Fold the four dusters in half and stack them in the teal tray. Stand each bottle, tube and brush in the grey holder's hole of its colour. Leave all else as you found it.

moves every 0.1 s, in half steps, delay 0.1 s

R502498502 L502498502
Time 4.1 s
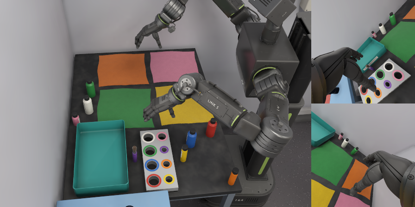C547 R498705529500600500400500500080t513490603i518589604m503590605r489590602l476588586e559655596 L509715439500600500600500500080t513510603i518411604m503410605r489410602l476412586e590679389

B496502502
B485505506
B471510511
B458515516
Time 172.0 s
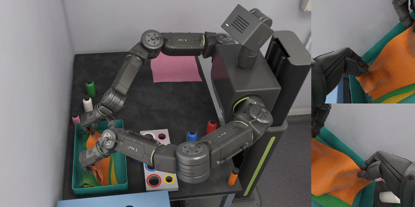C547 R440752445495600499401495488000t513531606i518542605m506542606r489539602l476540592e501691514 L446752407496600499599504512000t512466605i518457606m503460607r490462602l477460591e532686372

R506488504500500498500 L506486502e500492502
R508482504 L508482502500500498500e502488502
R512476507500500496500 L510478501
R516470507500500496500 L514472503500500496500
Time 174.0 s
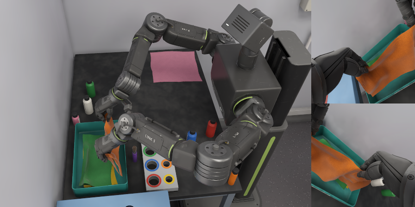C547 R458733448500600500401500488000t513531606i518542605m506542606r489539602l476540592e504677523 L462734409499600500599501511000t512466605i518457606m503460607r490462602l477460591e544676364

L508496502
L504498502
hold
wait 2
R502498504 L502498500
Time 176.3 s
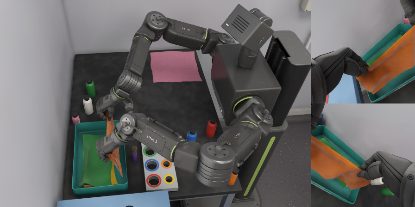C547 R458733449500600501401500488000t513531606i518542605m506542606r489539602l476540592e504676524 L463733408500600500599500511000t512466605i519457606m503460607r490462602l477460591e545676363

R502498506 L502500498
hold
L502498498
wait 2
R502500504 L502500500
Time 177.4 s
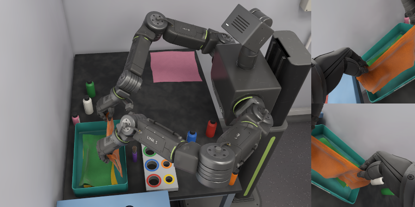C547 R459734449500600500401500488000t513531606i518542605m506542606r489539602l476540592e504676524 L464734408500600500599500511000t512466605i519457606m503460607r490462602l477460591e545676363

R504520504498500500500 L504520502
R504522504 L504522502
R502524504 L502524500
R498524504 L498524500500500498500
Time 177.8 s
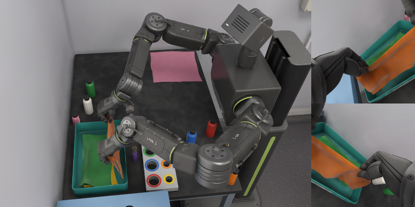C547 R459737449500600500401500488000t513531606i518542605m506542606r489539602l476540592e503678525 L464737408500600500599500512000t512466605i519457606m503460607r490462602l477460591e544678363

R490524501 L490522499
R480520501500500498500 L482522499500500498500e481502515
R474520501 L474520497500500498500e477502519
R470518500500500498500 L472518497500500498500e475508519
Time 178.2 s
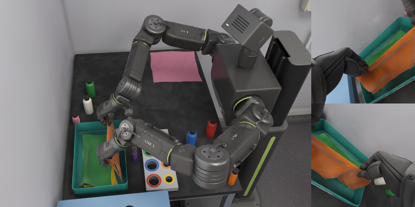C547 R457742449501600500401500488000t513531606i518542605m506542606r489539602l476540592e502681524 L462742408501600500599499512000t512466605i519457606m503460607r490462602l477460591e543679364

R472520501500500498500 L472518497500500498500
R474520501500500498500 L474520497500500498500
R476522499500500496500 L476520497500500498500
R476520501 L476520497500500496500
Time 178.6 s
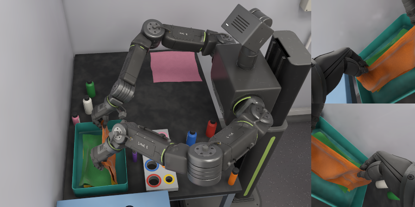C547 R452745449502600500401502488000t513531606i518542605m506542606r489539602l476540592e502684521 L457745407503600500599497512000t512466605i519457606m503460607r490462602l477460591e539681367

R476520501500500496500 L476520497
R476522501 L476522497500500496500
R476522501500500496500 L476522497
R478522501 L478522497500500496500
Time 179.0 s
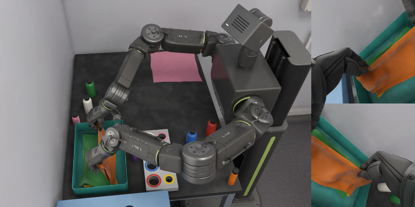C547 R448749448505600500401505488000t513531606i518542605m506542606r489539602l476540592e501688519 L453749406505600501599495512000t512466605i519457606m503460607r490462602l477460591e535683369

R478522501500500496500 L478522497
R478524501 L480524497500500496500
R478524501500500498500 L480524497
R478524501500500498500 L478524497500500498500
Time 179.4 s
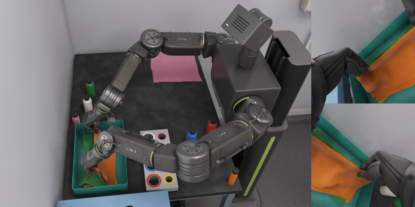C547 R444754448508600501401508488000t513531606i518542605m506542606r489539602l476540592e501692515 L448753406508600501599492512000t512466605i519457606m503460607r490462602l477460591e532686372

R480526501500500496500 L480524499500500498500
R480526501500500496500 L482526499498500496500
R484524501 L486526497
R488522501500500498500 L488524497500500496500e483514521
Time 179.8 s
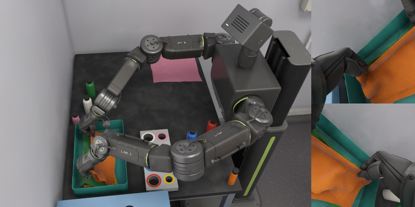C547 R440758447510599501401510488000t513531606i518542605m506542606r489539602l476540592e501696511 L445758406510600501599490512000t512466605i519457606m503460607r490462602l477460591e529689375

R492520502500500498500 L492520498e483512519
R494518502500500498500 L494516500500500498500e487514515
R496514502500500498500 L496514500e491516510
R498512502 L498512500e491512510
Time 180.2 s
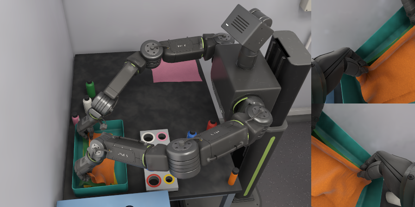C547 R438762447512599501401512488000t513531606i518542605m506542606r489539602l476540592e502700508 L443762405512599501599488512000t512466605i519457606m503460607r490462602l477460591e526691378

L500508500500500498500e496508508
R502504504 L500504500
R502500504
L502500500
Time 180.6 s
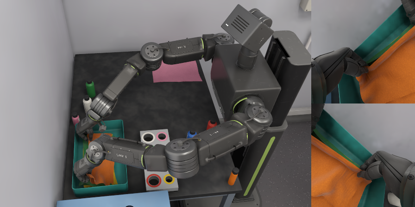C547 R437764447512599501401513488000t513531606i518542605m506542606r489539602l476540592e502701507 L442764405513599502598487512000t512466605i519457606m503460607r490462602l477460591e526693379

hold
hold
Rt505537479i497480489m498490494r500501500l500501500 Lt505467480i497520490m502511493r500499500l499499501
R504498502500500498500t502521490i499493496m498499497r500507500l499505500 L504500502t503483491i498506497m501500497r499493501l499494501
Rt500500497i500510500m497510499r499515500l499514501 Lt501503499i499492499m501491498r499485501l499487501
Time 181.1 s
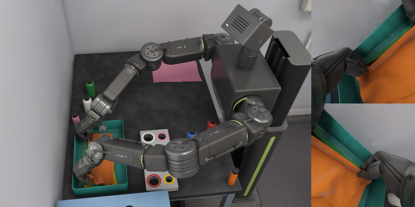C547 R437764447512599501401512488000t513531606i518542605m507542606r489539602l477540592e502701507 L442764405513599502598487512000t512466605i519457606m503459607r490462602l477460592e526693379

Rt499491499i499513500m496513500r500515500l500514500 L506500504500498502500t500512500i500487500m501488500r499484500l500486500
R504498500t499488500i499513499m498512500 Lt500515501i500488499m501486499r501489500
Rt499491501i499507500m499506500r501505500l501506499 Lt500511501i500493500m500492500r501495499l501495499
Ri500502500 Lt500503501i500499500l501496499
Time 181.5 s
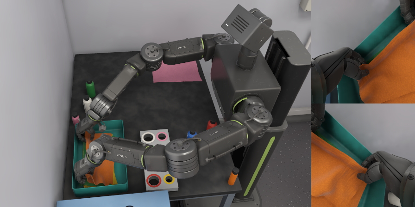C547 R437764447513599502402513488016t513525604i518554605m503555605r489554602l476555592e502701507 L442764405513599502598487512016t513475604i518445606m504447605r489445602l476446592e526693379

Lr500499500
Lt500499500
hold
Rm501501501
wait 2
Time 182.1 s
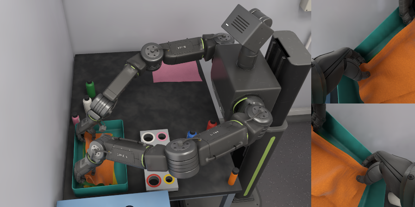C547 R437764447513599502402513488022t512522604i518556605m503557605r490556602l477558592e502701507 L442764406512599502598487512021t513478604i518444606m504444605r490443602l477442591e526693379

R504492502 L502492502
R504484502500500502500 L502482502
R504468502500500504500 L502466504498502502500
R504456500498500506500m499499499 L502452506498502504500m499499501
R506446502498500506500 L504444506500502506500
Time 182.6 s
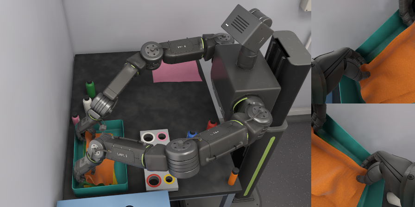C547 R437762446512599502401512488022t512522604i518556605m504557606r490556602l477558592e502700508 L442762406512599501598488512021t513478604i518444606m503444605r490443602l477442591e526692378

R510442503498500506500 L506440506500500506500
R516442503500500506500 L514440505500500506500m501501500
R524442503500500508500 L522442507498500508500m501501499
R534444506500500508500 L534444506500500508500e525462479
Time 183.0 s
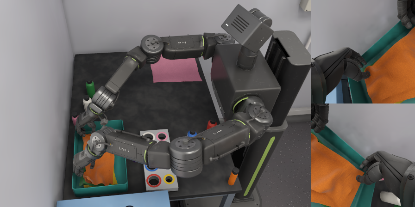C547 R438752446508600500401508488021t512522604i518556605m503556605r490557602l477558592e501694511 L443752406509600501599491512021t513478604i518444606m503443606r490443602l477442591e529687376

R542446508500500508500 L540446506500500508500e531462476
R546450508500500508500 L546450506500500508500
R546456508500500508500 L548454507498500508500
R538466506 L540466504
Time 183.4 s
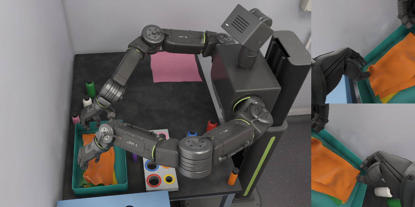C547 R444743447503600500401503488021t512522604i518556605m503556605r490557602l477558592e502685517 L449743407503600500599497512021t513478604i518444606m504444605r490443602l477442591e534680371

R528476505 L530478504500500504500
R516488505500500500500 L516490503
hold
R504498502
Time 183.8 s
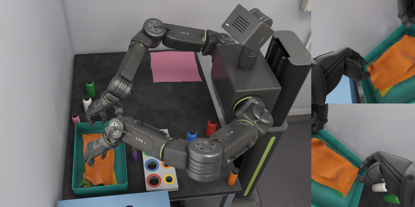C547 R450738448500600500401500488021t512522604i518556605m503556605r490557602l477558592e502681520 L454738407500600500599500512021t513478604i518444606m504444605r490443602l477442591e539678368

hold
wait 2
R510500501498502500500t500497500i500503500m500504500r500504500l500504500 L508498500500502500500t500503500i500497500m500497500r500497500l500497500
R520500497498504500500t500492500i500509500m500509500r500509500l501509500 L514498499500504500500t500508500i500492500m500491500r500492500l500492500
R540498494500508500500t501486500i500514500m500514500r500513500l500514500 L528496493500508500500t500513500i500487500m500486500r500489500l500487500
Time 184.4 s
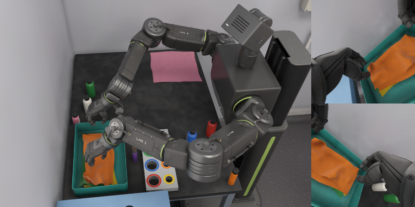C547 R450738448500600500401500488023t512521604i518557605m503557605r490557602l477559592e502681521 L455738407500600500599500512022t513478604i518443606m504443605r490443602l477441591e539678368

R559498487500512500500t501487500i500512500m500513500r500511500l501511500 L541496488500512500500t500513500i500487500m500487500r500489500l500487500
R573498484500514500500r500508500e509474480 L553498487500516500500r500491500l500492500
R579498482500516500500i500503500e518454471 L557500485500518500500
R581498482500518500500l500501500e522448463 L559498485500518498500
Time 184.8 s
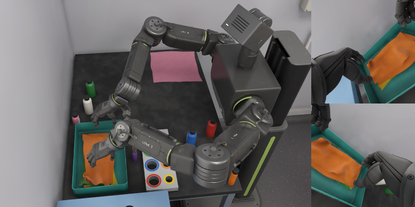C547 R459738446500600499400500495052t513507604i518571605m503572605r490571603l477573592e503678519 L461738406500600500600500505051t513492605i518429606m503428605r489429602l477426592e544678363

R583498482500518500500e526446455 L559498483500518498500
R583498482500518500500e533444452 L559498483500518498500
R583498484500518500500e531454452 L559498483500516500500
R579498484500516498500e516482463 L557498485500516500500
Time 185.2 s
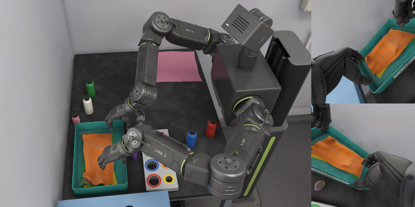C547 R473738442499600499400499505054t513506604i518572605m503573605r490573603l477574592e508668513 L471738402500600500600500494053t513494605i518428606m503428605r489427602l477425592e554680356

R573500486500516498500e499512476 L553498487500516498500
R557500489500512498500e495520482 L538498492500512498500
R538500494 L526500495500508498500
R520498497 L514500499
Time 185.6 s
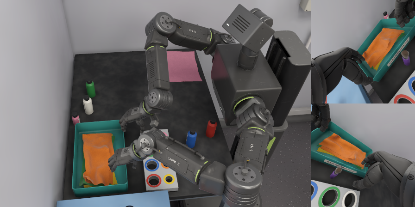C547 R486738439499600499401500515054t513506604i518572605m503573605r490573603l477574592e509667508 L480738400500600500599500485053t513494605i518428606m503428605r489427602l477425592e562683351

R510498501500502500500 L508498500
hold
R502500502
hold
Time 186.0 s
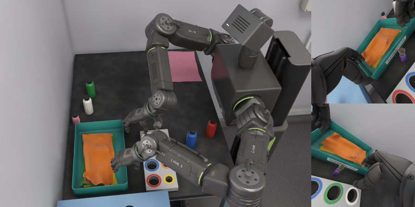C547 R488738439500600499401500517054t513506604i518572605m503573605r490573603l477574592e510667507 L481738399500600500599500483053t513494605i518428606m503428605r489427602l477425592e564683350

hold
R502498502
B500500498
B500500493
B499499486
B499499477
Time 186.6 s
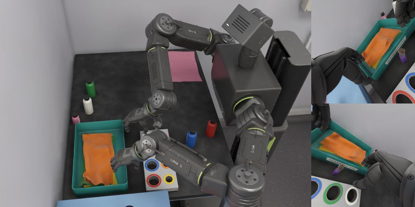C547 R488738439500600499402500518054t513506604i518572605m503573605r490573603l477574592e510667507 L481738400500600500598500482053t513494605i518428606m503428605r489427602l477425592e563683351

B498499469
B498498461
B497497455
B497497448
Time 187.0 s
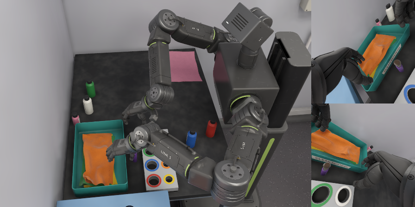C547 R486738450500600499403500526054t513506604i518572605m503573605r490573603l477574592e514667516 L475738411500600500597500474053t513494605i518428606m503428605r489427602l477425592e553683355

B497498442
B497498436
B496497430
B496496426
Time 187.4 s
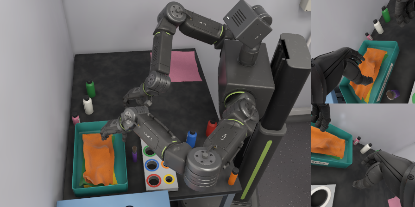C547 R484738471499600499409500542054t513506604i518572605m503573605r490573603l477574592e523667531 L468738434500600500591500458053t513494605i518428606m503428605r489427602l477425592e535683366

B496496422
B496497419
B495497417
B495496415
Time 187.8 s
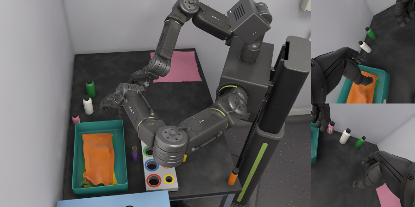C547 R488738499499600499421500561054t513506604i518572605m503573605r490573603l477574592e539667548 L463738467500600500579500439053t513494605i518428606m503428605r489427602l477425592e514683385

B495496414
B495496414
B495496415
B496496416
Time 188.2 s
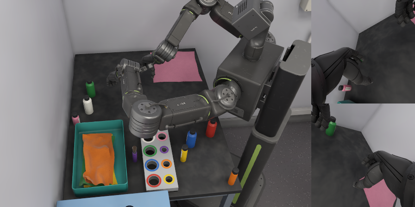C547 R499738528499600500439500579054t513506604i518572605m503573605r490573603l477574592e561667563 L468738503500600500561500421053t513494605i518428606m503428605r489427602l477425592e496683411

B496497418
B496497421
B496497425
B496496429
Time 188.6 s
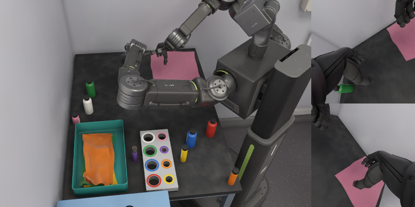C547 R516738552499600500459500591054t513506604i518572605m503573605r490573603l477574592e585667572 L480738536500600500541500409053t513494605i518428606m503428605r489427602l477425592e485683440

B496497434
B497497440
B497498446
B497498453
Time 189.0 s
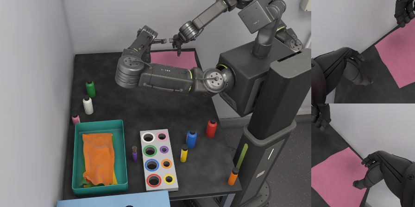C547 R535738569499600500478500598054t513506604i518572605m503573605r490573603l477574592e606667574 L496738560500600500522500402053t513494605i518428606m503428605r489427602l477425592e482683464

B498498460
B499498467
B499499474
B499499482
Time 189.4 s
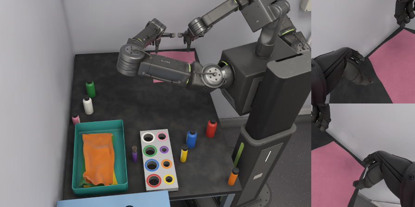C547 R547738577499600500490500599054t513506604i518572605m503573605r490573603l477574592e618667574 L507738573500600500510500401053t513494605i518428606m503428605r489427602l477425592e482683480

B499499491
hold
hold
hold
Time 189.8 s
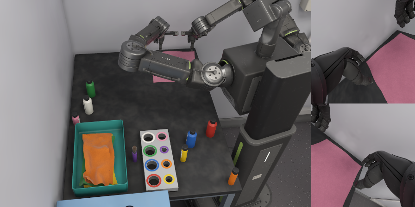C547 R551738579499600500493500600054t513506604i518572605m503573605r490573603l477574592e622667574 L511738576500600500507500400053t513494605i518428606m503428605r489427602l477425592e483683484

hold
hold
hold
R504506500 L504506498
R506516500 L506518500
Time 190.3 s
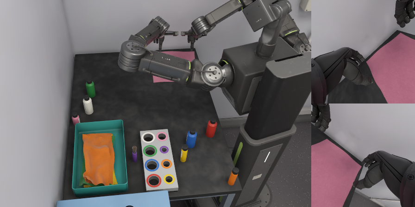C547 R551738579499600500493500600054t513506604i518572605m503573605r490573603l477574592e622667574 L511738576500600500507500400053t513494605i518428606m503428605r489427602l477425592e483683484

R508536502e497528512 L510538503
R512554503e495542518 L512554505
R512566505e493552520 L512566505
R510570503500500498500e491554518 L510570503e497534518
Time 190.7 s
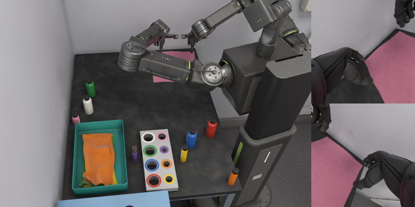C547 R552744579499600500493500600054t513506604i518572605m503573605r490573603l477574592e622671575 L512744577500600500507500400053t513494605i518428606m503428605r489427602l477425592e483685486

R506570500e489558515 L506570500
R504570498e489560513 L504570498
R504570500e491558512 L502570498
R504568498e490556507 L504568498
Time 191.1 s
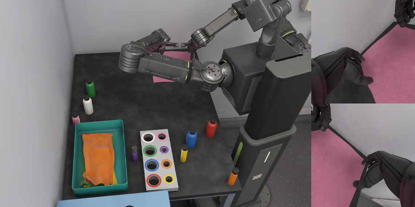C547 R553756580500600500493500600054t513506604i518572605m503573605r490573603l477574592e620681578 L513756577500600499507499400053t513494605i518427606m503428605r489427602l477425592e483690489

R502554498e494546506 L504554498
R502536498e496534504 L502536498
R502518498 L502518498
hold
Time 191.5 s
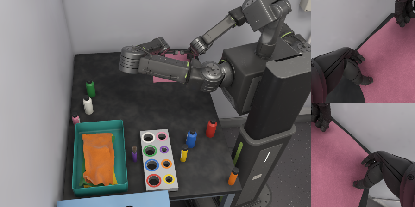C547 R553767580500600500493500600054t513506604i518572605m503573605r490573603l477574592e619689579 L513767577500600499507499400053t513494605i518427606m503428605r489427602l477425592e483694492

hold
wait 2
R502500500 L502500498
R502502500 L502502498
R502506500 L502504498
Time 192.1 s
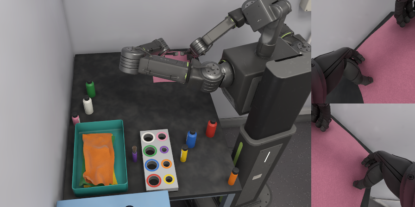C547 R553768580500600500493500600054t513506604i518572605m503573605r490573603l477574592e619690579 L513768577500600500507500400053t513494605i518427606m503428605r489427602l477425592e483695492

R502506498 L502504500
R502506498
R502504498 L502502500
R502506498 L502502498
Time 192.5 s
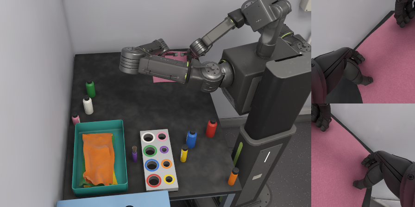C547 R553769580500600500493500600054t513506604i518572605m503573605r490573603l477574592e619691579 L513769577500600500507500400053t513494605i518427606m503428605r489427602l477425592e483695492

R502506498 L502502498
R502506500
R502506500 L502500500
Rm501499501 L502502500
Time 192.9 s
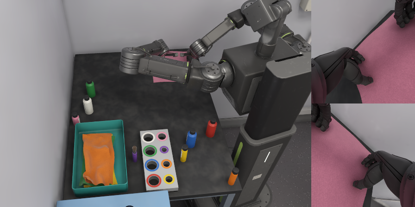C547 R553770580500600500493500600054t513506604i518572605m503573605r490573603l477574592e618691579 L513769577500600500507500400053t513494605i518427606m503428605r489427602l477425592e483695492

Rt500501500 L502504500
hold
hold
Rt499501500
hold
Rt499502500 Lm500500501
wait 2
Rt500506500i500495500m501495500r500496500l500495500 Lt500495500i500504500m500505500r500505500l500505500
Rm500495500 L502504498
R502504498i500495500r500496500l500496500 Lt500495500i500504500m500505500r500505500l500504500
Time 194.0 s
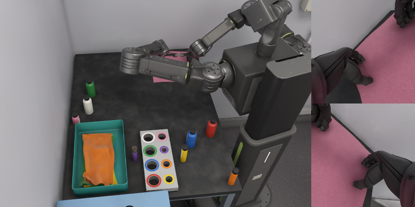C547 R553770580500600501494499600054t513506604i518571605m503572605r490572603l477572592e618691579 L513769577500600500507500400052t513493604i518428606m503428605r489428602l477427592e483696492

Ri500495500m500495500r500495500l499496500 Lt500495500i500504500m500505500r500505500l500504500
Rt500506500r500495500l500495500 Lr500505500l500504500
Ri500495500r500495500 Li500504500m500501500r500505500l500504500
Rt500506500i500495500m500495500r500494500l500495500 Lt500496500i500505500r500505500l500504500
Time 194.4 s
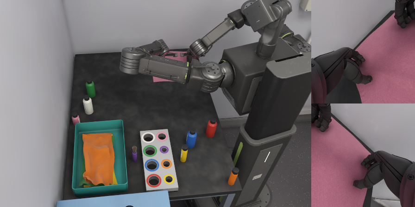C547 R553769580500600501493499600050t513507604i518569605m503571605r490566603l477566592e618691579 L513769577500600500507500400046t513489605i518431606m503429605r490435602l477433592e483696492

Rr500494500l500495500 Lt500496500r500506500l500504500
Rt500506500i500495500m500495500r500494500l500495500 Lt500495500m500501500r500506500l500504500
R504506500i500495500m500495500r500494500l500495500 Lr500506500l500505500
Rt500506500r500494500l500495500 Lt500495500r500506500l500505500
